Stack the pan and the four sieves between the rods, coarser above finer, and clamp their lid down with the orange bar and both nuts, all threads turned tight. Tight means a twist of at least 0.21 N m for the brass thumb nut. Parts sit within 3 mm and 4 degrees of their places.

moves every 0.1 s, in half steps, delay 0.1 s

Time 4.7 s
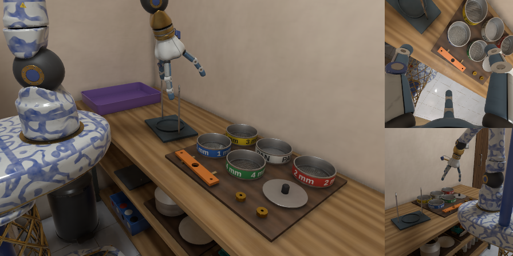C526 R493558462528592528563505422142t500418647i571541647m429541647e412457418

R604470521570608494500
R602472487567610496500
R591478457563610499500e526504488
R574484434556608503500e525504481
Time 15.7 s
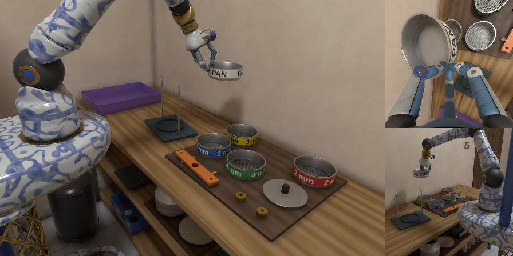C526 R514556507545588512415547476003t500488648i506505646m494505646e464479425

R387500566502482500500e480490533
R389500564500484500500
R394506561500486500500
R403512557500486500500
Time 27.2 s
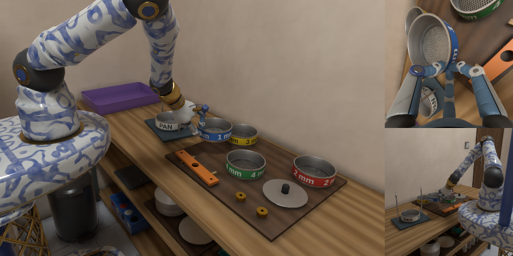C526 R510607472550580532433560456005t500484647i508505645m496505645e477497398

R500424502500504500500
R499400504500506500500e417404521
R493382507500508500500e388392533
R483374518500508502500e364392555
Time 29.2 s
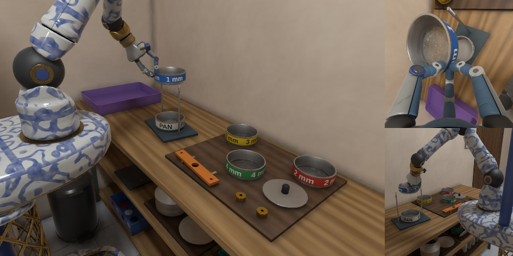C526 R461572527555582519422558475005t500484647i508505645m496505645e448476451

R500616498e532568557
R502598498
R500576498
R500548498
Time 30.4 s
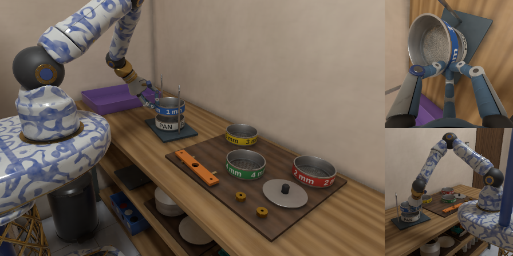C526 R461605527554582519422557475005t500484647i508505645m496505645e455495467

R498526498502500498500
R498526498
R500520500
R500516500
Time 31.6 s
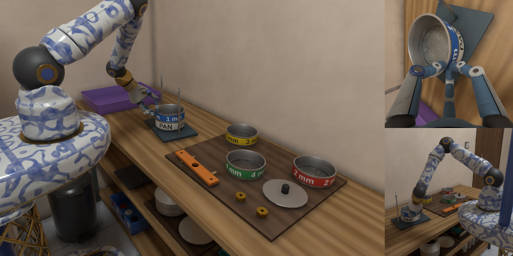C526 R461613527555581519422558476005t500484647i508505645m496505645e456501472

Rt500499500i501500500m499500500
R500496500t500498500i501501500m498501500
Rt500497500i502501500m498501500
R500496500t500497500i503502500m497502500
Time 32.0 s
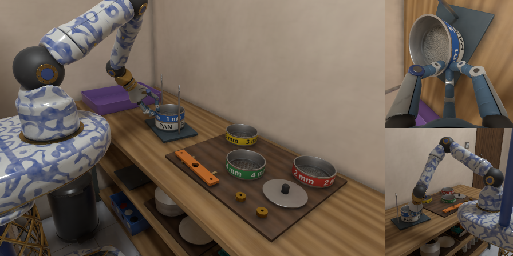C526 R461613527555581520422558476008t500482647i510506645m494506646e456501472

R500488500i504503501m492504501
R500474500t500500499i505503501m491504500
R500450498i504502501m492502500
R500428498t500500499i504502501m494502501e493452465
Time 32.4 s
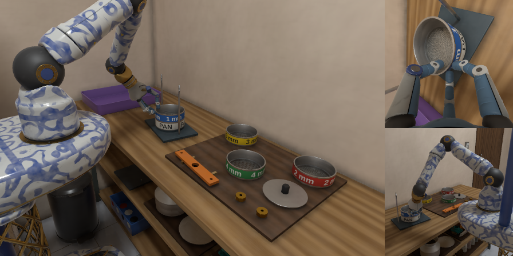C526 R461609527555581520422558476018t500480647i514508646m487509646e455498470

R500406500t500495500i507504501m492503501e488440453
R502390502e479432445
R504380499e473430438
R507380494t500498500m498501500e470434435
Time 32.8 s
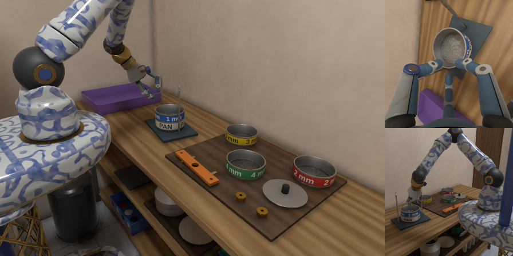C526 R461587527555581520423559475031t500476646i520512647m480512647e452486461

R520396486e474444434
R536416476
R558440464500502500500
R575460450
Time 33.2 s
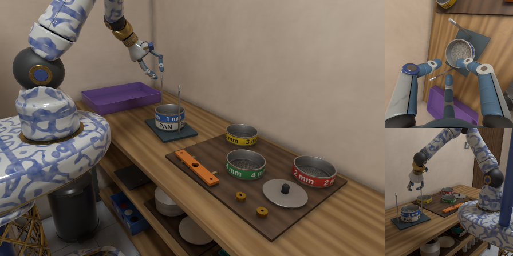C526 R466566523555581520423559475034t500475646i522513647m478512647e447473446

R589480437
R600492430e504484438
R604498428500502500500e509492443
R605500425e508494449
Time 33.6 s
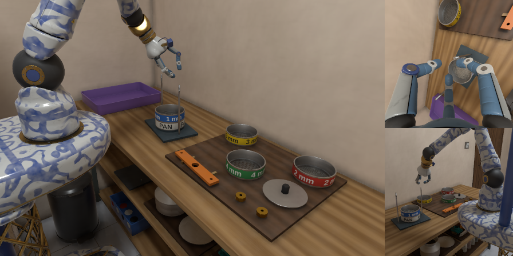C526 R486563509555581519423559476034t500475646i522513647m478512647e445467432

R603500426e509498453
R603500426498502498500e514504458
R605500425e520508459
R604500428e524512458
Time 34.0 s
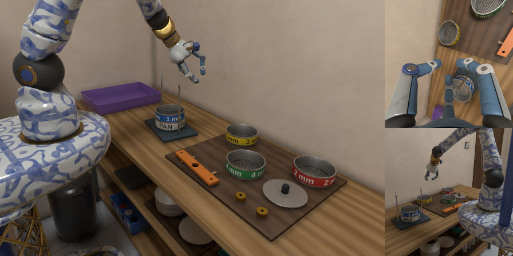C526 R509563493556581518423559476034t500475646i522513647m478512647e448467421

R604500428e530516457
R603502426e534522456
R603504426500502498500e538528455
R602508428
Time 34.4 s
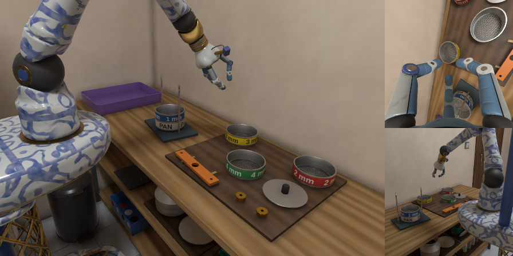C526 R532563478556581518423559476034t500475646i522513647m478512647e454471411

R602518430
R600528428
R596540431500502498500
R593552434
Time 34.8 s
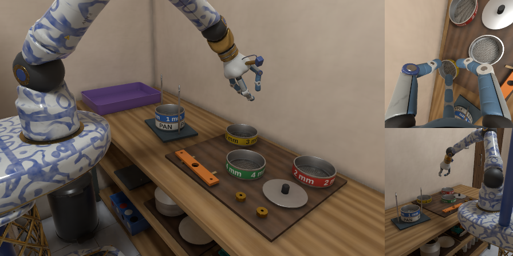C526 R554567462556581518423559477034t500475646i522513647m478512647e465480402

R588566439
R582576442
R575584450
R570592453500502498500
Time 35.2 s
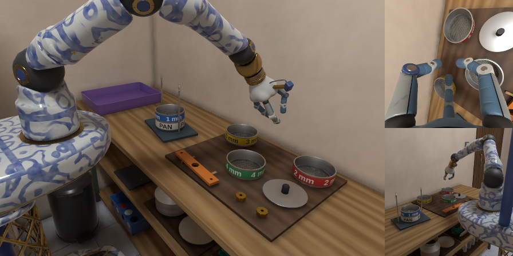C526 R574582449557581517423559478034t500475646i522513647m478512647e476496396

R563592458
R554590464
R543576473499500496500
R534558479
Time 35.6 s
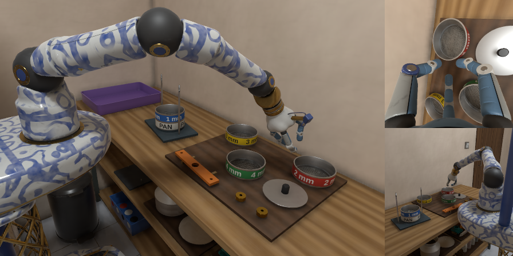C526 R587601439557580517423560478034t500475646i522513647m478512647e485515394

R522538487
R513522495
R506510499
hold
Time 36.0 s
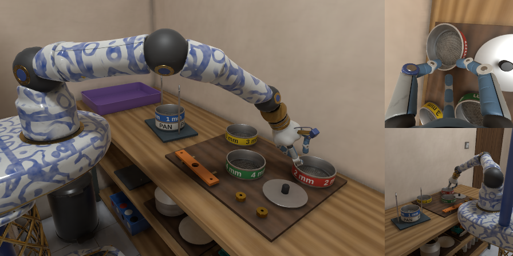C526 R592608436558580517423561478034t500475646i522513647m478512647e488525395

hold
hold
hold
R500510500
R502524498498502500500
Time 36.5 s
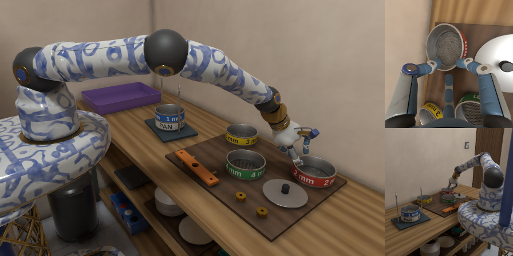C526 R592609436558579516424561478034t500475646i522513647m478512647e488525395

R502536498
R502542498
R500544498
R500540500
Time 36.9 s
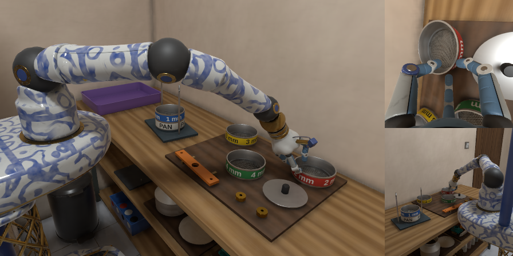C526 R592617436558580515423560479034t500475646i522513647m478512647e490530397

R500530500
R500520500
R498512500500500502500
hold
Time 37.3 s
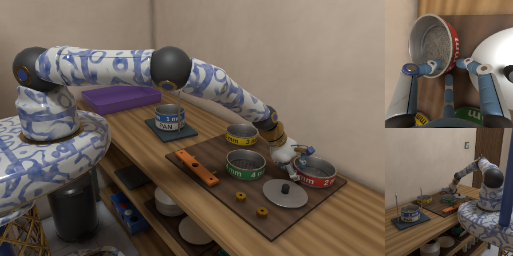C526 R592623436558580515423560479034t500475646i522513647m478512647e490534398

hold
Rt500502500i497498500m503499500
Rt500504500i495497500m505498500
Rt500504500
Rt500504500i495497500m504497500
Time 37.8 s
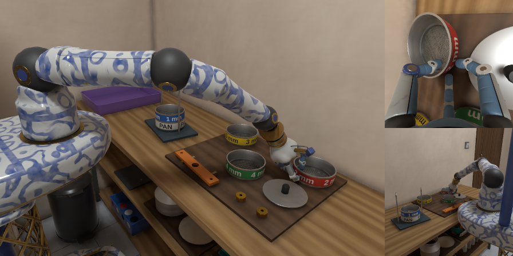C526 R592624436558580515423560479030t500477646i520511647m480512647e490535398

Rt500504500i495497500m504497500
Rt500504501i495497500m504497500
Rt500504501i495497500m505497500
Rt500505500i495497500m505497500
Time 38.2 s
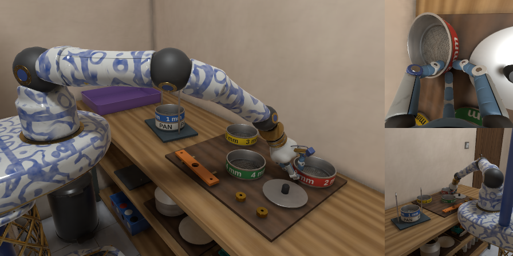C526 R592623436558580516423560479018t500482647i514508647m485509647e490535398

Rt500506500i499499500m505497500
Ri500500499m505497499
Rt500502499i497498499m502499499
Rt500505497i493496497m505496497
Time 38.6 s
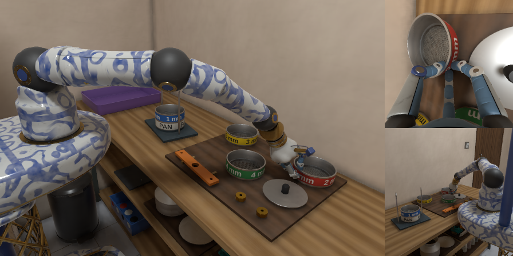C526 R592623436558580516423560479010t500486648i511507647m490506647e490535398

Rt500508495i489494495m508494495
Ri491494495
R500498500i495494497m505495497
R502488500i497495498m504495497
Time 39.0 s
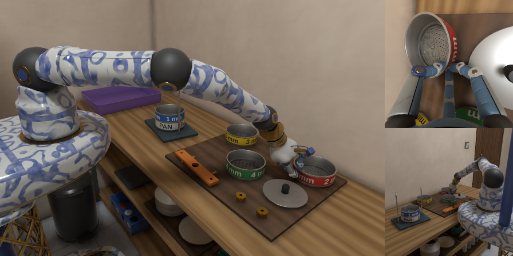C526 R592624436557580515422559479004t500486647i506506646m493505646e490535398

R500476500t500507497
R498458502
R495444505
R495440505i498494497m503494497
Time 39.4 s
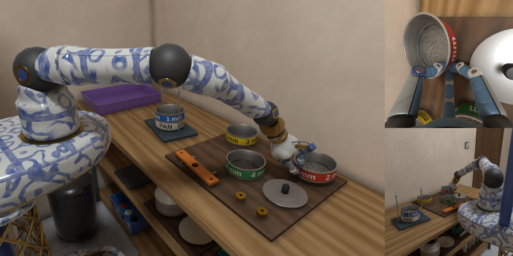C526 R592619436557580515422559479005t500486647i506505646m493505646e490532397

R495446505
R496460503
R498476502
R500488500
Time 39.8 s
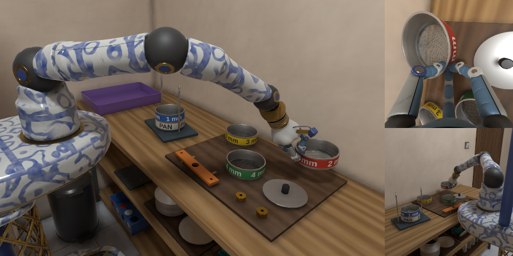C526 R590608437557580515422559479004t500486647i506504645m493504645e488524396

hold
Rt500508496i499495499m502495498
hold
R500496500502500498500
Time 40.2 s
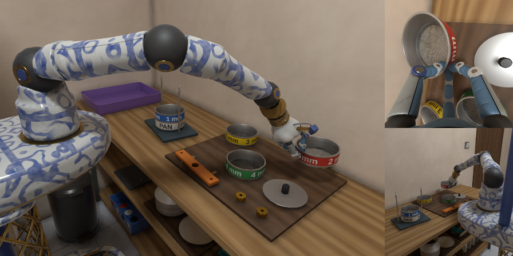C526 R591606437557580515422559479004t500486647i507504645m493504645e488523396

R500486500
R500470500
R500448500500498500500
R498426500
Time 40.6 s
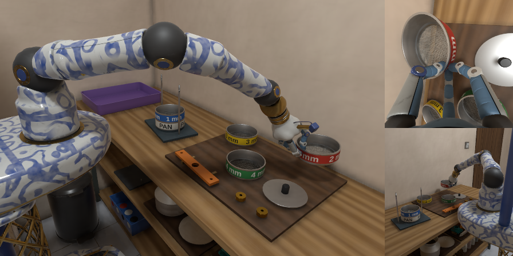C526 R591603437558580516423560479004t500486647i507504645m493504645e487521395

R494402501500498502500
R489382506500496502500
R477378517500496502500
R461382528500496502500i494497497m506497497e470436492
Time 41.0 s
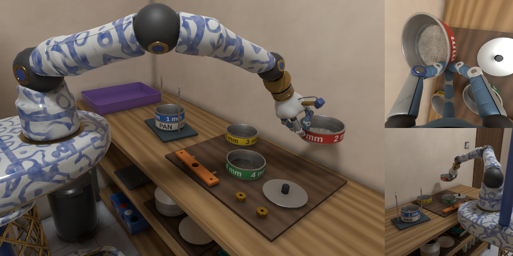C526 R589583438557581517423559477004t500486647i507504645m493504645e484512393

R441398543500496502500
R425416550500496502500
R409440564500494502500
R400462570500494502500
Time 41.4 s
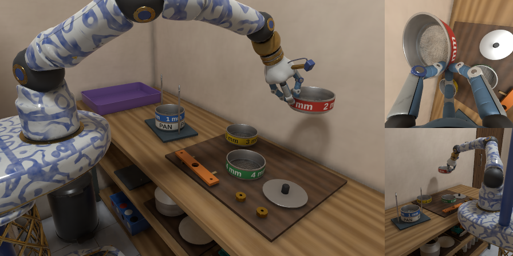C526 R577562446555581518423558475004t500486647i506505645m493504645e475496392

R395480573500496502500
R393490575500496502500
R391496576501496504500
R391500576501494504500
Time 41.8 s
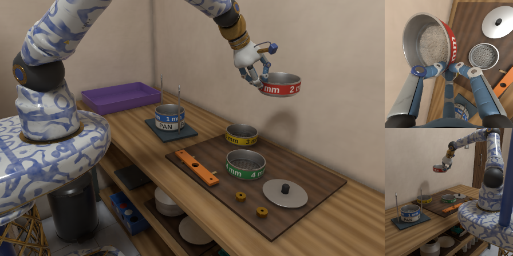C526 R554557462554582520423557472004t500486647i506505645m493505645e464481396

R391500576
R391498576498496502500e461466539
R391498576499494504500e465472538
R393498575501494504500e465474540
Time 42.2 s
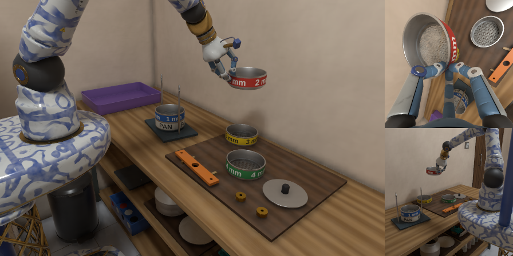C526 R530557478552583521423556469004t500486647i506505645m493505645e455472405

R393498575500494502500
R393500575500496502500
R393500575501496504500
R391498576501494504500
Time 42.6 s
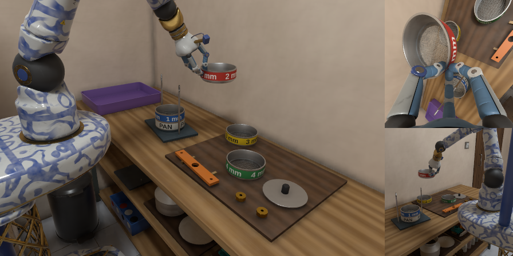C526 R507557494549584522423554466004t500486647i506505645m493505645e447466415

R393498575498494502500
R395500575498496502500
R396502572500496502500e504508548
R402506567500496502500e509514551
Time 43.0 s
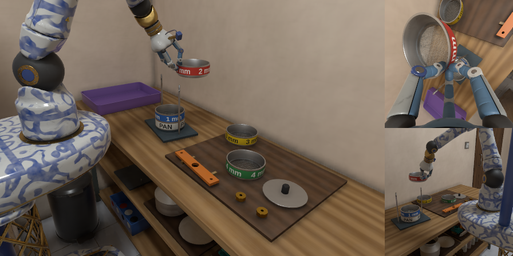C526 R484557510547585523423552463004t500486647i506505645m493505645e443465425

R420522555500496502500
R437542544500496502500
R461566528
R477588517500498500500
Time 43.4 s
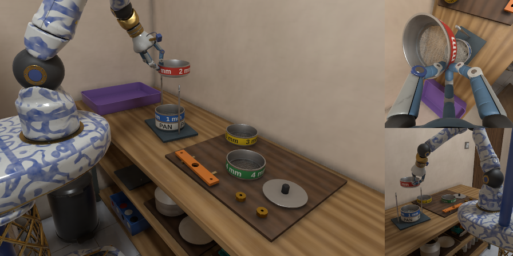C526 R466562522545586524424551461004t500486647i506505645m493505645e445469437

R489604506
R496610501e538552555
R502596498
R502576498
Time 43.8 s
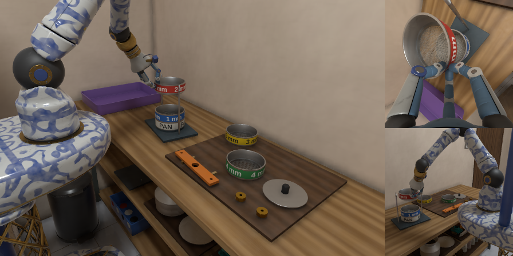C526 R462584525545586524424551460004t500486647i506505645m493505645e452478450

R500550498
R500528498
R502510498
R502502498
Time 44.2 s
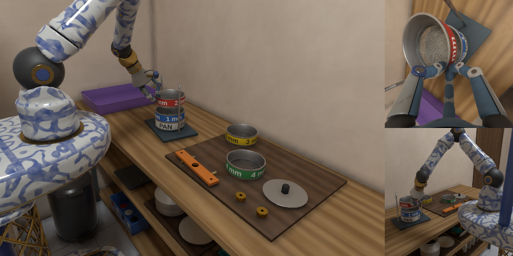C526 R463596525544586524423550460004t500486647i506505645m493505645e456485456

hold
hold
R500498500
hold
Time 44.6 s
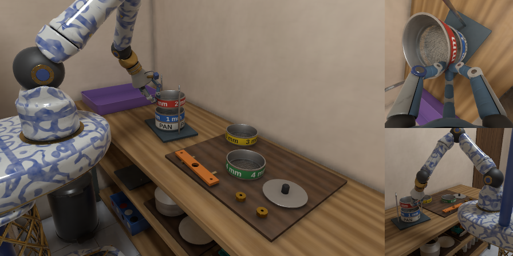C526 R463597524544586524423550460004t500486647i506505645m493505645e456485456

hold
R500496500
hold
hold
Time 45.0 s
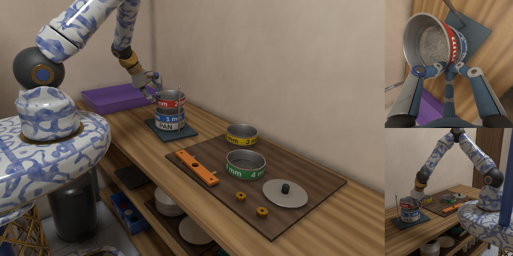C526 R463596524544586524423550460004t500486647i506505645m493505645e456485456

hold
R500508498
R499518496
R497524496
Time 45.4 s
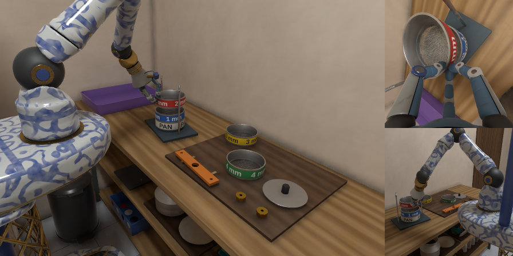C526 R463597524544586524423550460004t500486647i506505645m493505645e456485456

R498524498
R498520498
R500514498
R500510500
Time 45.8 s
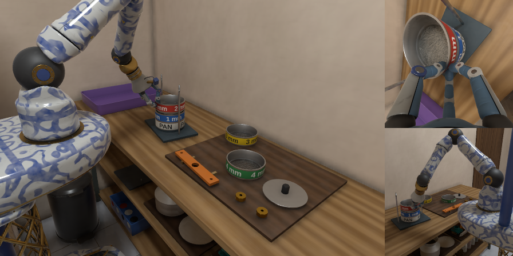C526 R462602524544586524423550460004t500486647i506505645m493505645e457489459

R500508500
R500504500i495495497m505496497
hold
hold
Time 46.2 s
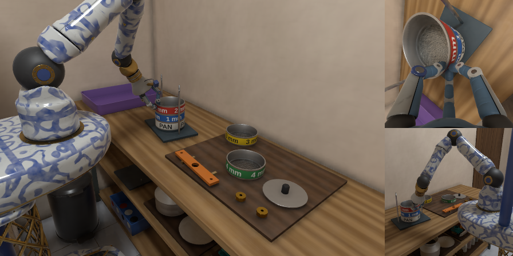C526 R462604524544586524423550460004t500486647i506505645m493505645e458490460

Rt500504498i498498498m503498498
Rt500499500i500501500m501500500
Ri501501500m499501500
R500498500t500498500i501501500m498501500
R500498500t500498500i502501500m497501500
